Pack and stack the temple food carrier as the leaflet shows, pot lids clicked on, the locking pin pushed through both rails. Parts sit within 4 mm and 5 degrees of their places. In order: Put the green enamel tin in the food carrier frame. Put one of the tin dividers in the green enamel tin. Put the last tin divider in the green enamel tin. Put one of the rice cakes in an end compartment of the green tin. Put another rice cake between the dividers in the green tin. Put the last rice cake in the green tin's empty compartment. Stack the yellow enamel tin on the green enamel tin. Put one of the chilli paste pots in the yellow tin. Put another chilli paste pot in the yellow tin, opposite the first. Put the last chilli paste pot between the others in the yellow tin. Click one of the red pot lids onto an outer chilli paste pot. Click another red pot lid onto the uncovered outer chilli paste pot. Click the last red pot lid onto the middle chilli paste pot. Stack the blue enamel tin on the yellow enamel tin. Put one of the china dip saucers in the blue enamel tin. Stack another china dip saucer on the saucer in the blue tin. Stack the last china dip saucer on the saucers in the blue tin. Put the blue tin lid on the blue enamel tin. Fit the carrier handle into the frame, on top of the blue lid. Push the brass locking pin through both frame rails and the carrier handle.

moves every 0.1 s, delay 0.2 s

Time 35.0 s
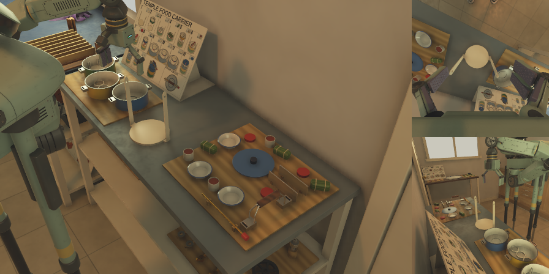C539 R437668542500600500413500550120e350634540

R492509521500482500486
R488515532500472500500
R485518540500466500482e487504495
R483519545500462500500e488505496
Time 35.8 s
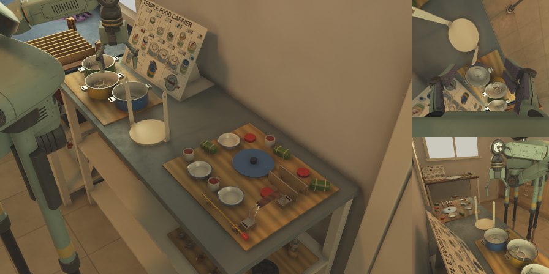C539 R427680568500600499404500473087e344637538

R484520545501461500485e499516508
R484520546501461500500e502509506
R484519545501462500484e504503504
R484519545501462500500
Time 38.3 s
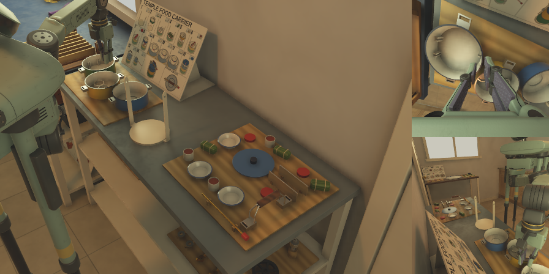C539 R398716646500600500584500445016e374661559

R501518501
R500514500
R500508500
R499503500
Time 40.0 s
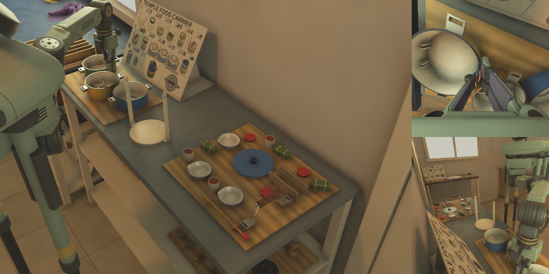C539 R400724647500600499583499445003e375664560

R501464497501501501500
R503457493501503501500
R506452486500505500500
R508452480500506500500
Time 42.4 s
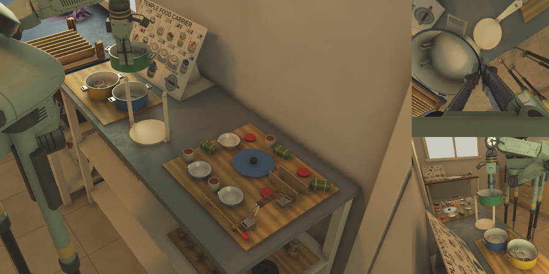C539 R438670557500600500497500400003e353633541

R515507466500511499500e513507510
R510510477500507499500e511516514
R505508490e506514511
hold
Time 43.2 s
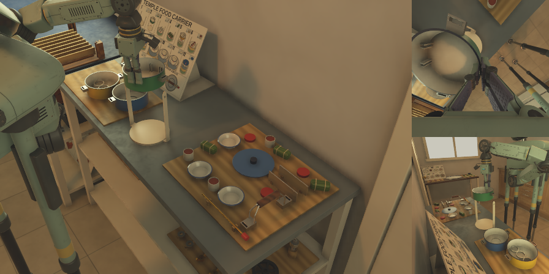C539 R446674539500600500477500403003e359637547

R499518497502499499500
R499521497
R499519499
R500517500
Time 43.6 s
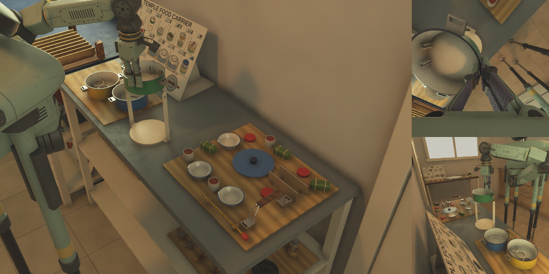C539 R446679538500600501477501403003e358639547

R500515500
R500514500501500500500
R500517500
R500525500
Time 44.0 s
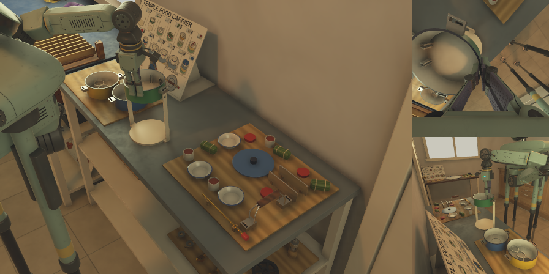C539 R446686538500600501477501403003e357642548

R500534500
R500539500
R500539500
R500540500
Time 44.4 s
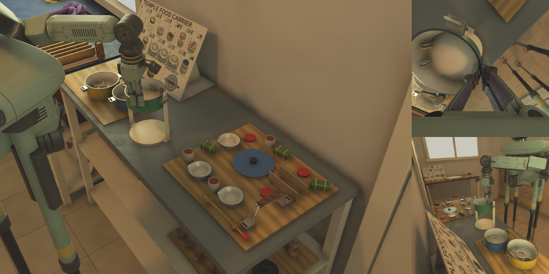C539 R446699538500600502477502403003e356647550

R500540500
R500537500
R500532500
R500524500
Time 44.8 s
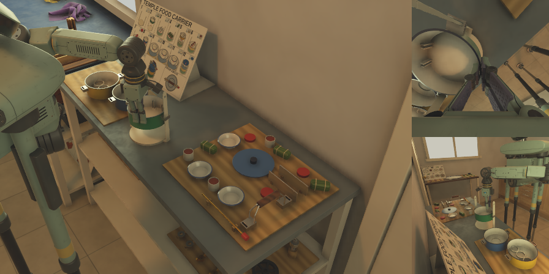C539 R446716538500600501477501403003e356654553

R500515500
R500507500
hold
hold
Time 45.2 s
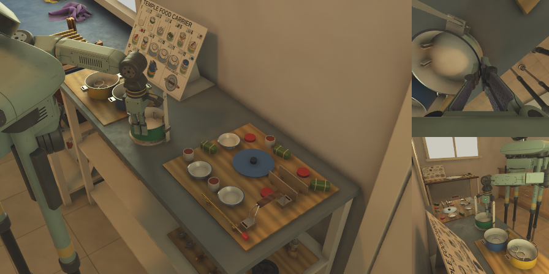C539 R446725538500600502477502403003e357658554

hold
R500499500500500500511
hold
hold
hold
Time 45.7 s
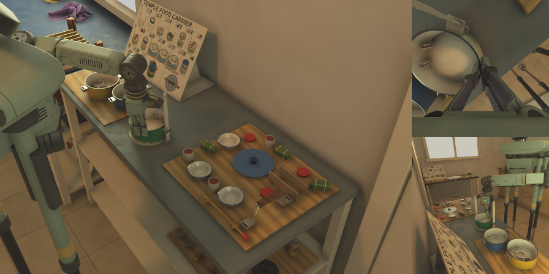C539 R446725538501600502477502403007e357658554

hold
hold
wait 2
R500491500
R500480500
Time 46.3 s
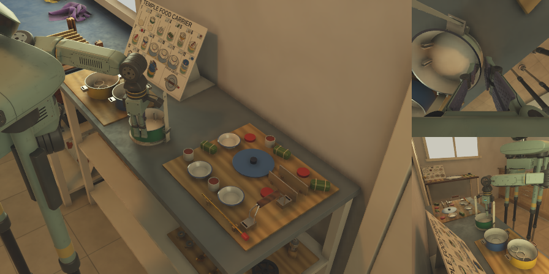C539 R446725538500600502477502403017e357658554

R500473500
R502471498
R511468494499502501500
R522466489499504501500
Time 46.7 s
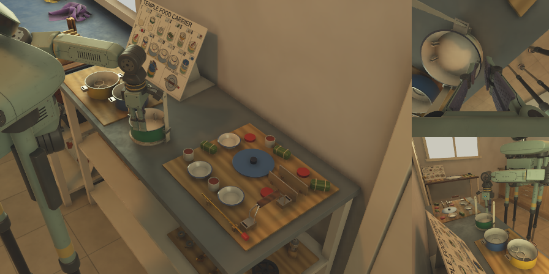C539 R446715538501600502477502403017e356653552

R535472483499506500500
R543482479499508500500
R547492477499509500500
R548498476500509500500
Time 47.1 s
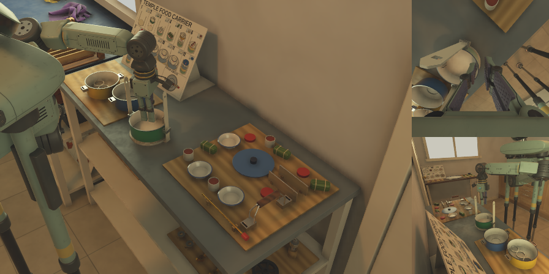C539 R459704532500600500469500405017e372647555

R547502476500509500500
R547505476500509500500
R547508477500508499500
R548509476500508499500
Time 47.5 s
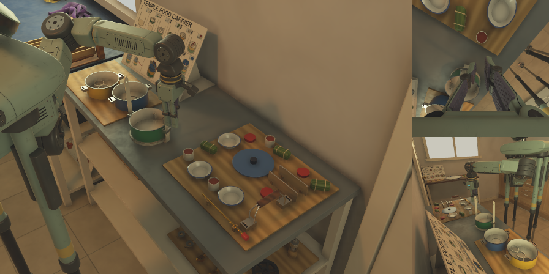C539 R479704522499600500457500410017e396645556

R548510476500509499500
R548510476500509499500
R547510477500509499500
R548511476500509499500
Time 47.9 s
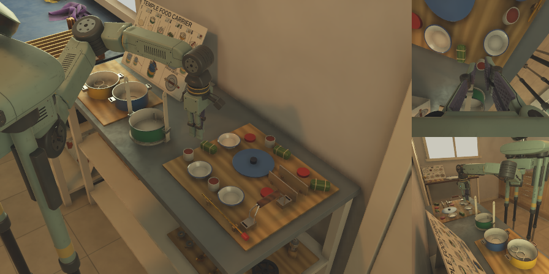C539 R500708512499600500446500416017e419647552

R548511477500508499500
R548511477500508499500
R548511477500509499500
R547510477500509498500
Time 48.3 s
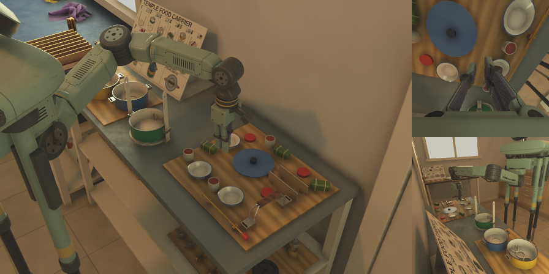C539 R520712502499600500436499423017e440651543

R547510477500509498500
R547511478501509499500
R547511478501508499500
R545511478500508499500
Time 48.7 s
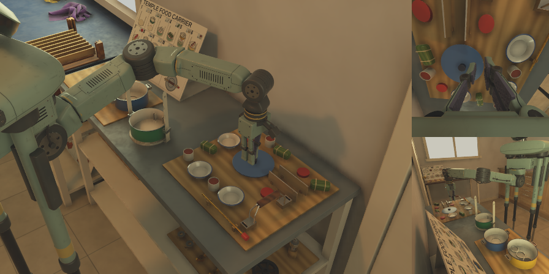C539 R540716492499600500427499432017e457657529

R536508484500507499500
R525506489500505499500
R513504495
hold
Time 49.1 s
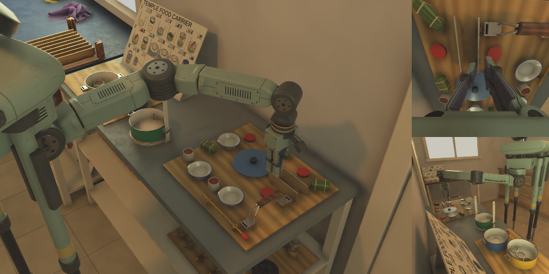C539 R555719484499600499420499440017e469662512

hold
R500500501
R500501500
R501507498501500499500
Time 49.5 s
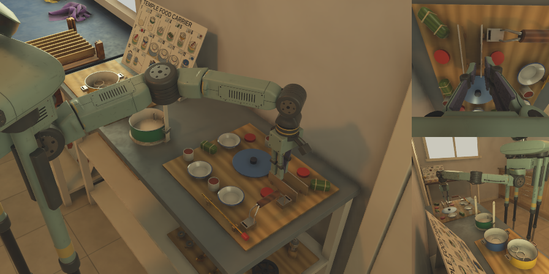C539 R556720484500600500420499440017e470662511

R501514497
R500519497
R500519498500501500500
R500516500
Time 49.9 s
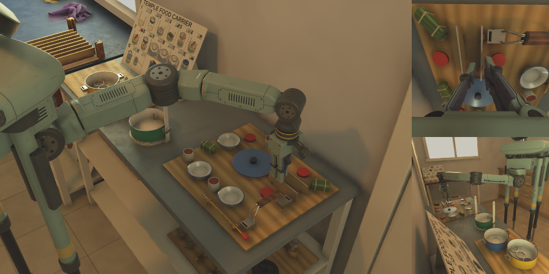C539 R556725483500600501420501440017e470664512

R500512500
R500507500
hold
R500500500
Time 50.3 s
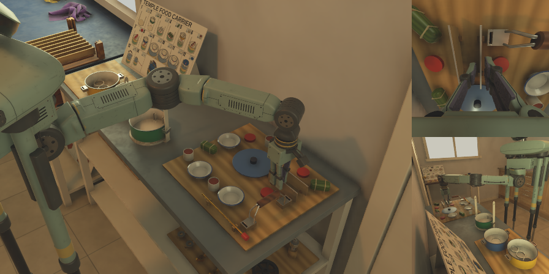C539 R556730483500600501419501441017e470667512

R500500500500500500483
hold
hold
hold
hold
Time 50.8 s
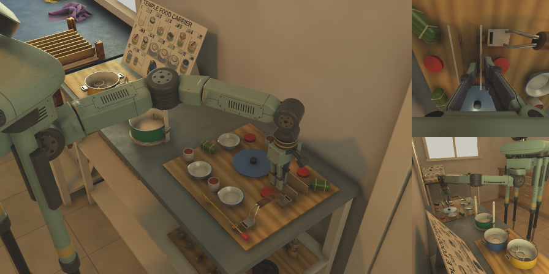C539 R556730483500600501419501441008e470667512

hold
hold
hold
R500491501
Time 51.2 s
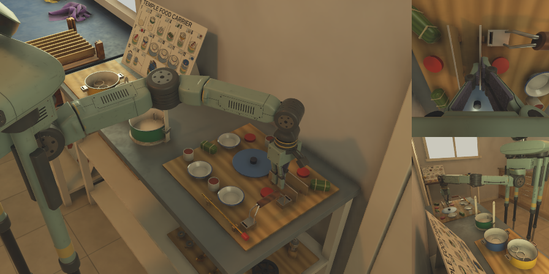C539 R556730483500600501419501441002e470667512

R500481501
R498471502
R494466504500502500500
R485461511500506500500
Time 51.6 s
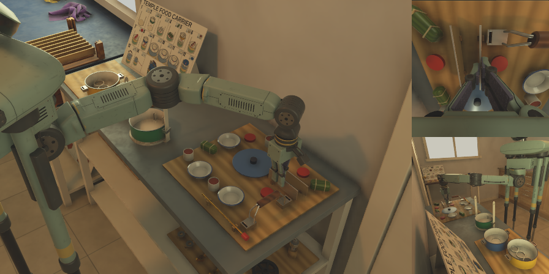C539 R556725483500600501420501441002e470664512

R476460518499509500500
R468464523499511501500
R464467526500513501500
R462473527500514501500
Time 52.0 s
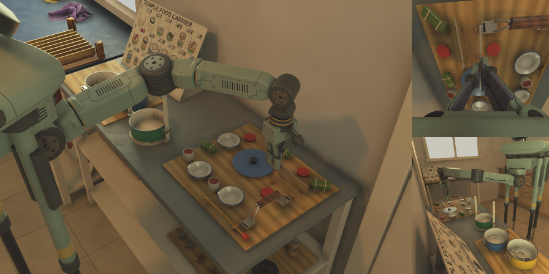C539 R549709489501600500414501449002e462654522

R460476529500514501500
R458479530500514501500
R457481531499515502500
R457483531499515502500
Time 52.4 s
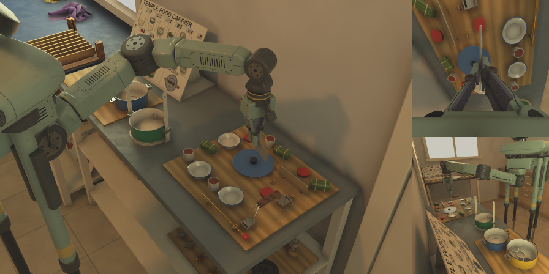C539 R532698500501600501406502466002e447648536

R457484531500516501500
R457485531500516501500
R456485532500516501500
R457486531500515501500
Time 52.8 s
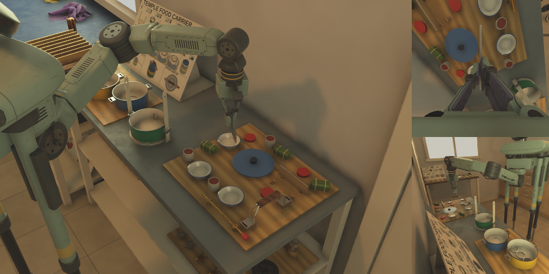C539 R514690513501600500401501488002e429646547

R457486531500515501500
R457486531500515501500
R457486532500516501500
R456486533500516501500
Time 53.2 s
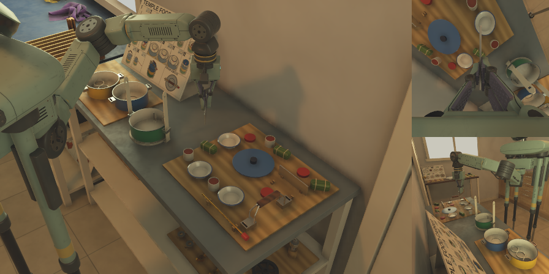C539 R496684526501600500401501510002e410646554

R457487531500515501500e454495504
R457489531500515501500e454494501
R455489532500516501500e452493498
R457493532499516501500e454496496
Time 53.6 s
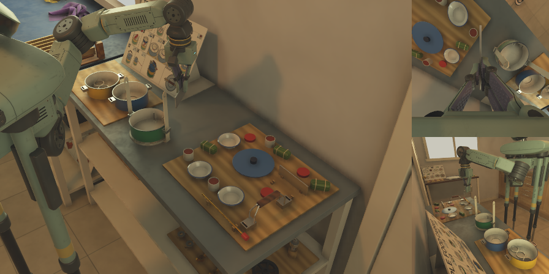C539 R478678539501600501405501532002e391646557

R459496530500515501500e459501496
R469503522500511501500e468503496
R479508515500507500500e475497494
R490507508500504500500e486495495
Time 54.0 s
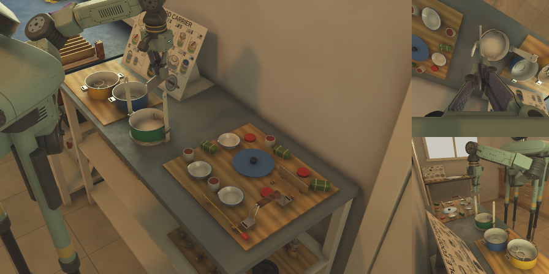C539 R460676551500600500415500552002e373646555

hold
R500500500
hold
R500502500
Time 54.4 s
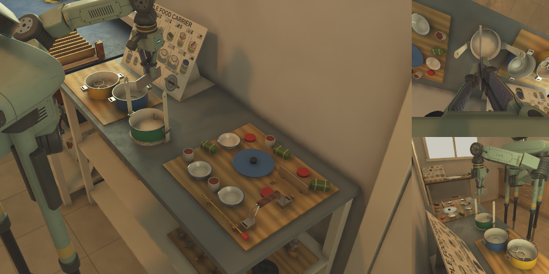C539 R456678554500600500418500557002e370645553

R500512500
R500524500500499500500
R500536500
R499544500
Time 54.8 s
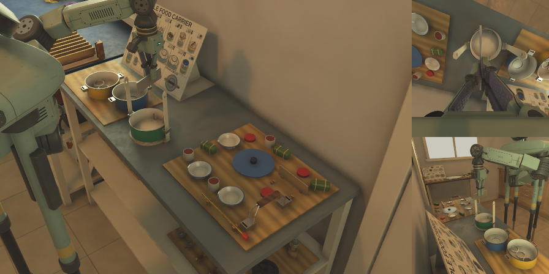C539 R456683554500600500417500556002e369647554

R499547500
R500548500
R500547500
R500545500
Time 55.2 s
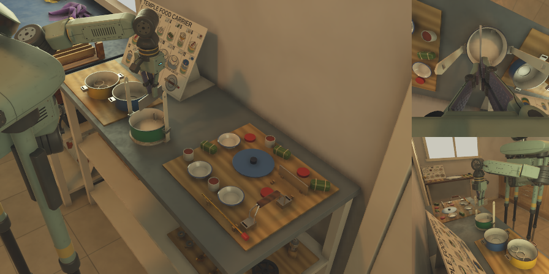C539 R456702554500600500417500556002e367657557

R500537500501500500500
R500527500
R500514500
hold
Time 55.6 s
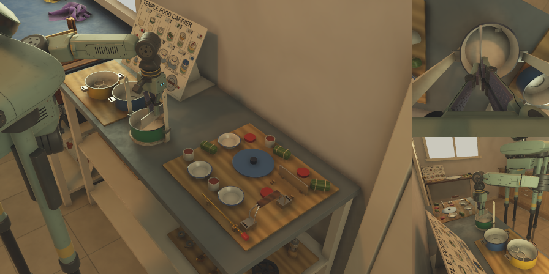C539 R456719554500600500417500556002e366664558

hold
hold
R500502499
R500504499499500501500
R500506500
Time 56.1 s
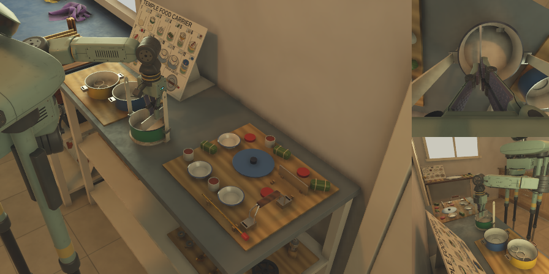C539 R456720554500600501417500556002e366665558

R501507500
R500510500
R500513500
R500514500
